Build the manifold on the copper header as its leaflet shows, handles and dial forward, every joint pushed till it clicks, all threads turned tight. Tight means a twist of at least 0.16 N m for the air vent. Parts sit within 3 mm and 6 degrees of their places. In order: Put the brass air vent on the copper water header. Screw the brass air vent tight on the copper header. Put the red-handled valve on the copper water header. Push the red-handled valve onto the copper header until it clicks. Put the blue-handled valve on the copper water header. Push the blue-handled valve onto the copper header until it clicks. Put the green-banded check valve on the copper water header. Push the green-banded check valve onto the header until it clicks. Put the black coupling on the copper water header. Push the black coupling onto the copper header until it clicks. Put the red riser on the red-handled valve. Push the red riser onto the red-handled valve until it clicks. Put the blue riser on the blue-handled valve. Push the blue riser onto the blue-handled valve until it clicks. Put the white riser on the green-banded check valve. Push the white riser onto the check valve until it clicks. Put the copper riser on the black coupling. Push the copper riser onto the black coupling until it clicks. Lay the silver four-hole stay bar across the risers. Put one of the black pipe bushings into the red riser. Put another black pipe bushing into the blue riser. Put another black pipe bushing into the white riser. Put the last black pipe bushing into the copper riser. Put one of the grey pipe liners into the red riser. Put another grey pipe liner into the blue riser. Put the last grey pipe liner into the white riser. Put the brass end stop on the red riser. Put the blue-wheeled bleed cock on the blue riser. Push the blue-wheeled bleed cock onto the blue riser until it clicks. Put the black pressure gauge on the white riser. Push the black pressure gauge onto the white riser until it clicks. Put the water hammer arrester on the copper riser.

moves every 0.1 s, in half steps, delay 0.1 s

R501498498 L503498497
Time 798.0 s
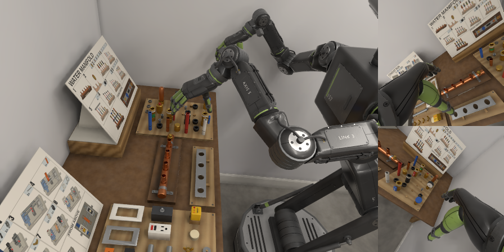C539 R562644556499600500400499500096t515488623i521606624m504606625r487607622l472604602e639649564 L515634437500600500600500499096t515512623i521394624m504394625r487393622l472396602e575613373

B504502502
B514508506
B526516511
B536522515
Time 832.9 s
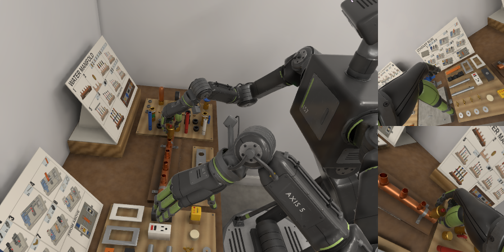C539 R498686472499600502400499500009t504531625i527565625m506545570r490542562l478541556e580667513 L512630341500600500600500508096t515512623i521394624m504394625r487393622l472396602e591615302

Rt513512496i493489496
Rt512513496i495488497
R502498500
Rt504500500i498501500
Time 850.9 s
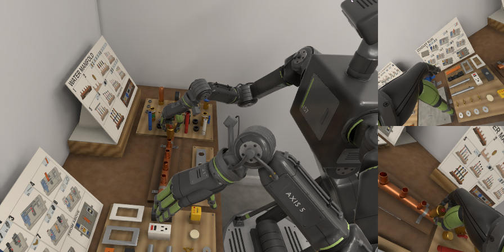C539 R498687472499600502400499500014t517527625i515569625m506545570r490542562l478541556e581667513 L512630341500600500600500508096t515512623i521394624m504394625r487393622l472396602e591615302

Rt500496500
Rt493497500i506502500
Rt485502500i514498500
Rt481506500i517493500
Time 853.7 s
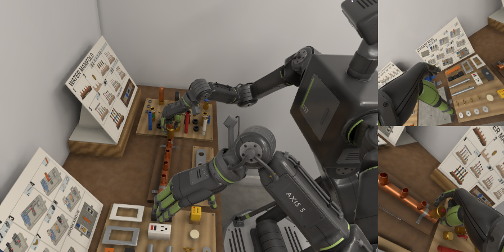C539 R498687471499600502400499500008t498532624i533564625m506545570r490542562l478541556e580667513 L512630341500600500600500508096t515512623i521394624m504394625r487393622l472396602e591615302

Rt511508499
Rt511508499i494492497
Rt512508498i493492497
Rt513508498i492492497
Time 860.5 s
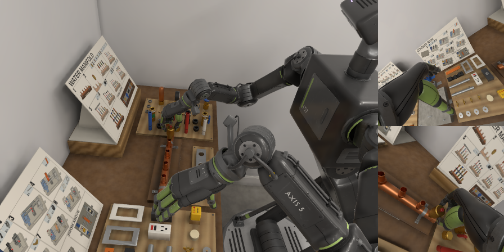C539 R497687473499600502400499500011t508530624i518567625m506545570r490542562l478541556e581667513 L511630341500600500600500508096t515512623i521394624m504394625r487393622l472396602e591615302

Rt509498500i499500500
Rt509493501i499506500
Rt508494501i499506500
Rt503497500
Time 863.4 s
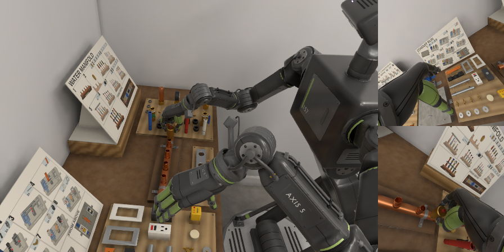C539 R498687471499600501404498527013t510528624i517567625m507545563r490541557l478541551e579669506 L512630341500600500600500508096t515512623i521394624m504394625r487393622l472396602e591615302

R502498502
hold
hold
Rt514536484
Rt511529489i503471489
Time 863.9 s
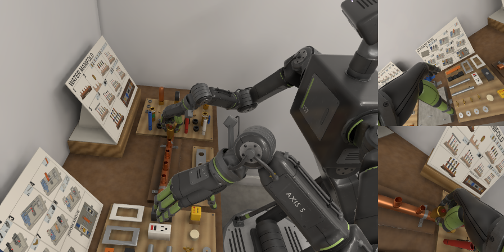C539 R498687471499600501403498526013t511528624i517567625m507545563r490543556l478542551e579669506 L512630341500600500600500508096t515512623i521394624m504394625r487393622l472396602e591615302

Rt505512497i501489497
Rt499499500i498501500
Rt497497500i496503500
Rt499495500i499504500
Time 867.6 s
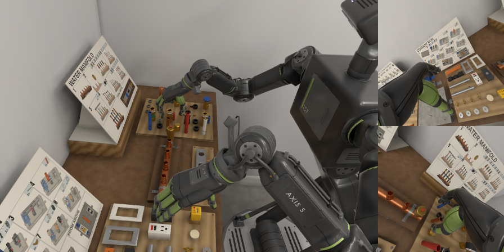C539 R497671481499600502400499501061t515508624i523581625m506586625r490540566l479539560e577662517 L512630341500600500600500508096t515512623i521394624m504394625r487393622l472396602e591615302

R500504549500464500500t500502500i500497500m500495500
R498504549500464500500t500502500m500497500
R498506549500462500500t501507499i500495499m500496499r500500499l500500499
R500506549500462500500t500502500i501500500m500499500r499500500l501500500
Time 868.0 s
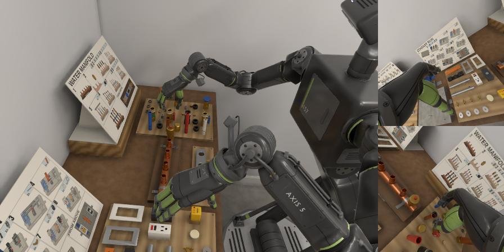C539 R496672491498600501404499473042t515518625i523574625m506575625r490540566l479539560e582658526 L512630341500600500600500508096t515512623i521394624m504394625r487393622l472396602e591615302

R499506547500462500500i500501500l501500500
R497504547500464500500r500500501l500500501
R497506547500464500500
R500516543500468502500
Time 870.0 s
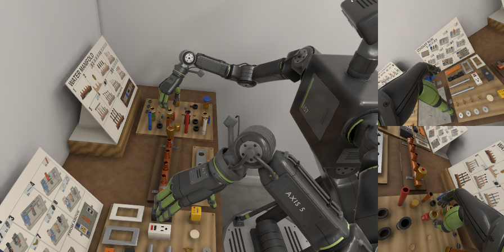C539 R495683511498600500430499429039t515520625i523574625m506574625r490540566l479539560e583653533 L512630341500600500600500508096t515512623i521394624m504394625r487393622l472396602e591615302

R502532498502500498500
R502538500
R502534500
R502524500
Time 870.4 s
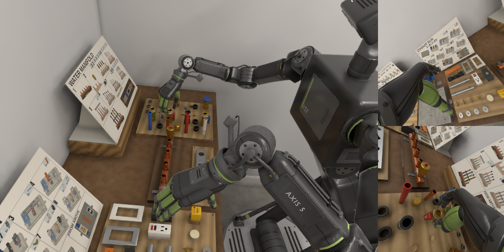C539 R495688510500600501430501428039t515520625i523574625m506574625r490540566l479539560e583654531 L512630341500600500600500508096t515512623i521394624m504394625r487393622l472396602e591615302

R502510500
R502502500
hold
Rt500506500i500496500m500495500
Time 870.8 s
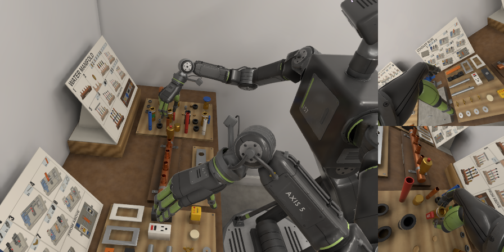C539 R495693510499600501430501428039t515520625i523574625m506574625r490540566l479539560e584655530 L512630341500600500600500508096t515512623i521394624m504394625r487393622l472396602e591615302

hold
Rt500506500i500496500m500495500
Rt500505500i500496500m500495500
Rt500505500i500496500m500495500
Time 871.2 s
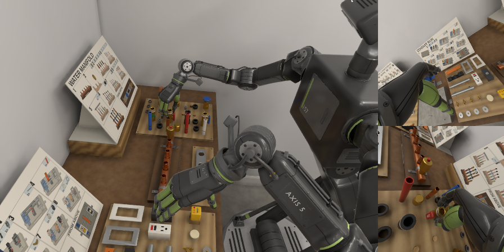C539 R495693510499600501430501428028t515526625i523569625m506568625r490540566l479539560e584656530 L512630341500600500600500508096t515512623i521394624m504394625r487393622l472396602e591615302

Rt500505500i500496500m500495500
Rt500500499i500496501m500500499
Rt500500499i500496500m500500499
Rt500503499i500500499m500498499
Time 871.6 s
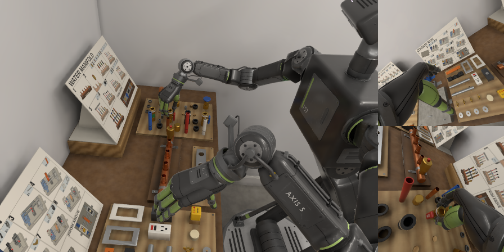C539 R495693510499600501430501428024t515527625i524565626m506566625r490540566l479539560e584655530 L512630341500600500600500508096t515512623i521394624m504394625r487393622l472396602e591615302

Rt501511498i500498499m500495499r500500499l500500499
Rt502516496i499496498m500493498r500500497l501500497
Ri499494499
Rt501513497m499492498r500500497l501501497
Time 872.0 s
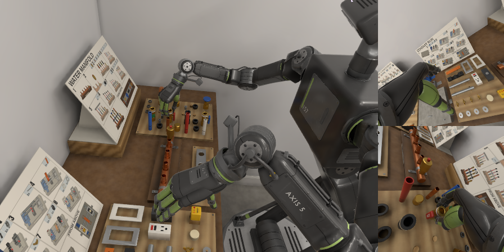C539 R495693510499600501430501428021t515530624i524565625m507566625r490540565l479539558e584655530 L512630341500600500600500508096t515512623i521394624m504394625r487393622l472396602e591615302

Rr500500497l501500497
Ri499493498r500500497l500500498
Rt501514496m500493497r500500497l500500498
hold
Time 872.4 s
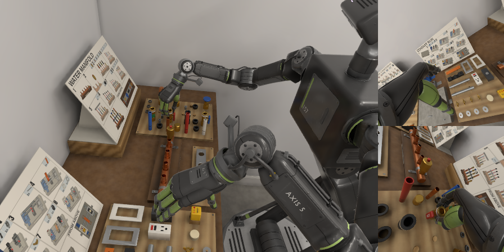C539 R495693510499600501430501428021t515529625i523564625m506565626r490540561l479539555e584655530 L512630341500600500600500508096t515512623i521394624m504394625r487393622l472396602e591615302

R502492500i499494498r500501497l500501498
R502484500
R502474500
R502470500r500501498l500501498
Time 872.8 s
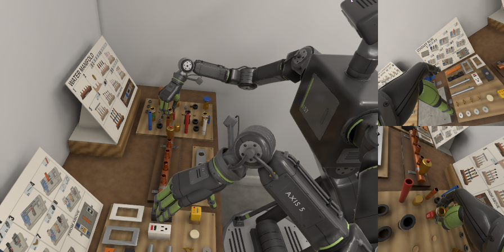C539 R495691510500600501430501428020t515529624i523564625m506565625r490541558l479540553e584655531 L512630341500600500600500508096t515512623i521394624m504394625r487393622l472396602e591615302

R502458500
R502444500t501515496i499493498m500492497
R502430491t501517495m500491497r499502499
R502414477t501518495i499492498l500501500
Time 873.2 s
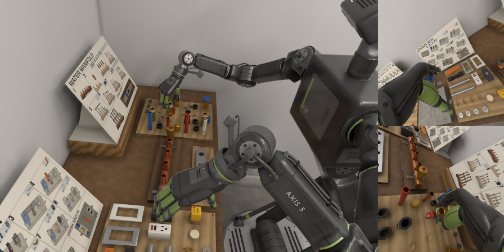C539 R495682510499600501430501428020t515529624i523564625m506565625r490542556l478541551e582653532 L512630341500600500600500508096t515512623i521394624m504394625r487393622l472396602e591615302

R502410459
R502420438m500491496
R502436418
R501456406
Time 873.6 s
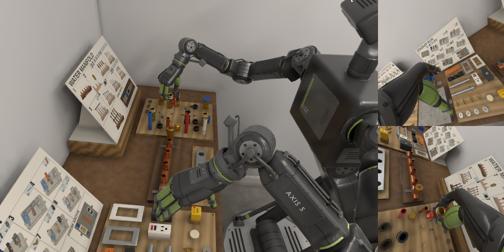C539 R495664499499600501430500428020t515530625i524564625m506565625r490543556l478542551e577648532 L512630341500600500600500508096t515512623i521394624m504394625r487393622l472396602e591615302

R502474400
R503488395
R503494393
R501498396
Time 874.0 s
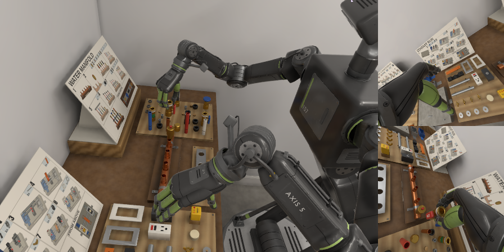C539 R495660477500600501430501428020t515530625i524564625m507565625r490543556l478542551e569649523 L512630341500600500600500508096t515512623i521394624m504394625r487393622l472396602e591615302

R501498396
R501496396
R503496395
R503496395
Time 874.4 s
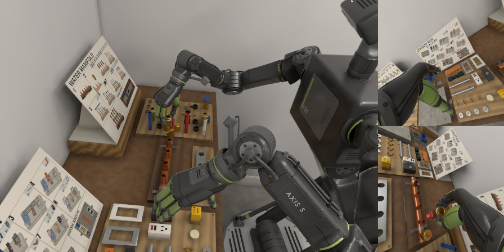C539 R494660453500600501430501428020t515530625i524564625m507565625r490543556l478542551e562651511 L512630341500600500600500508096t515512623i521394624m504394625r487393622l472396602e591615302

R503498395
R502496398498500502500
R502502398
R502508398e480490433
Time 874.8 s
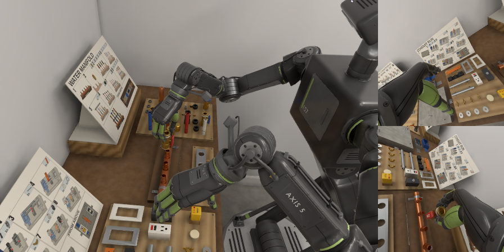C539 R494660430500600501430500428020t515530625i524564625m507565625r490543556l478542551e556650496 L512630341500600500600500508096t515512623i521394624m504394625r487393622l472396602e591615302

R501524414e486490452
R501542443e500504469
R502550471498502500500e511516484
R504542491
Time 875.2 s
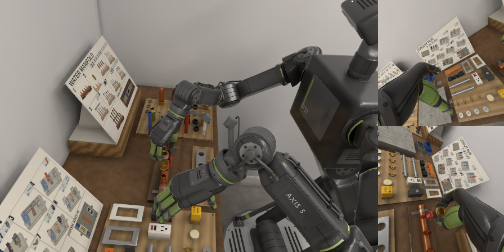C539 R494666414500600501430501428020t515530625i524564625m507565625r490543556l478542551e554649485 L512630341500600500600500508096t515512623i521394624m504394625r487393622l472396602e591615302

R502524502
R502508502
hold
hold
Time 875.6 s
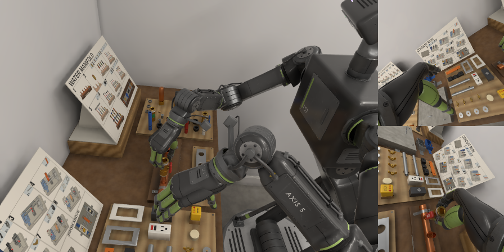C539 R494673412500600501430500429020t515530625i524564625m507565625r490543556l478542551e556652484 L512630341500600500600500508096t515512623i521394624m504394625r487393622l472396602e591615302

hold
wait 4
R503498504
R501498506
hold
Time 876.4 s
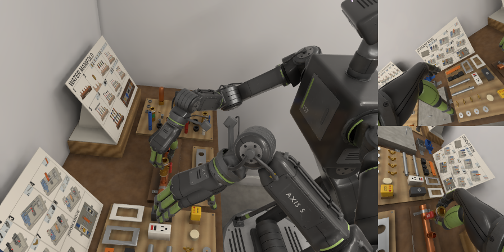C539 R494673413500600501430500429020t515530625i524564625m507565625r490543556l478542551e556652484 L512630341500600500600500508096t515512623i521394624m504394625r487393622l472396602e591615302

hold
hold
R503498504498498498500
R501502504495498495500
R501508504494498493500
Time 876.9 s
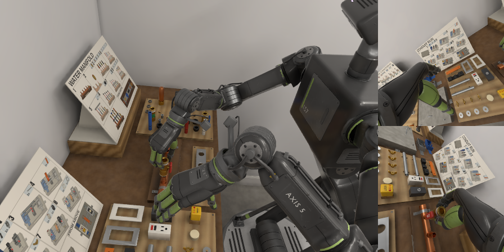C539 R494673413500600500430500428020t515530625i524564625m507565625r490543556l478542551e556652485 L512630341500600500600500508096t515512623i521394624m504394625r487393622l472396602e591615302

R503508504
R502508502
R500508502t502517495m499490496
R502508502
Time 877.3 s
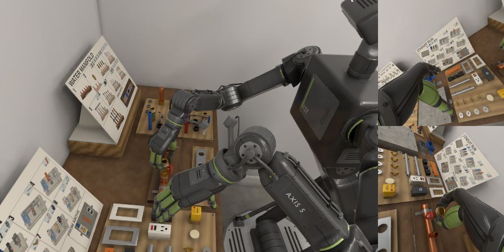C539 R494675413503600498431501428020t515530625i524564625m507565625r490543556l478542551e556653485 L512630341500600500600500508096t515512623i521394624m504394625r487393622l472396602e591615302

R503504504
R503500504
hold
hold
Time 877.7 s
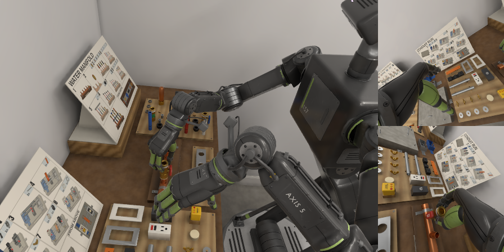C539 R494677413503600498431500428020t515530625i524564625m506565625r490543556l478542551e557654485 L512630341500600500600500508096t515512623i521394624m504394625r487393622l472396602e591615302

R502506502t501521493i499490497m500488495
R502514502t503531487i498485494m500484492
R502518502t503533486i498484494m500483492
R503522504m499483492
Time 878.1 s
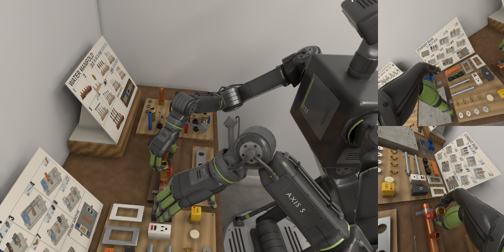C539 R494678413503600497431500428019t515530624i524563625m506564625r490543556l478542551e557654485 L512630341500600500600500508096t515512623i521394624m504394625r487393622l472396602e591615302

R503522504
R503520504
R505524503
R505528505
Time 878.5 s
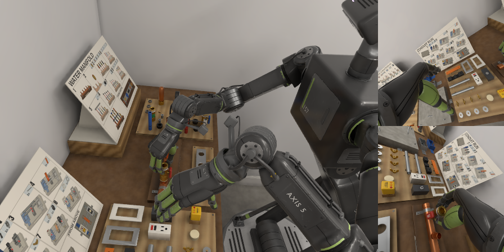C539 R494680413502600497431499428018t515530624i525563625m505564624r490543556l478542551e558655485 L512630341500600500600500508096t515512623i521394624m504394625r487393622l472396602e591615302

R505530505
R503530505
Rt504534485m500485495
R505520505
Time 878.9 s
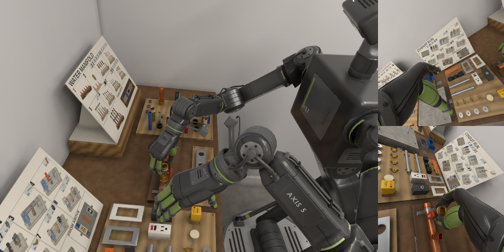C539 R494682413502600497431499428018t515530624i525563625m505563623r490543556l478542551e559656485 L512630341500600500600500508096t515512623i521394624m504394625r487393622l472396602e591615302

R505506505
R505498503t504531487m500485494
R503492504
R503486504
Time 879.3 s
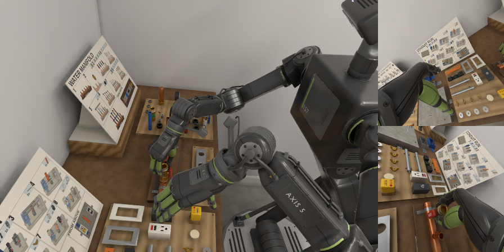C539 R494683413503600497431500428016t515533624i525563625m505563624r490543556l478542551e559656485 L512630341500600500600500508096t515512623i521394624m504394625r487393622l472396602e591615302

R503484504
hold
R502488502i496484494m501484492
hold
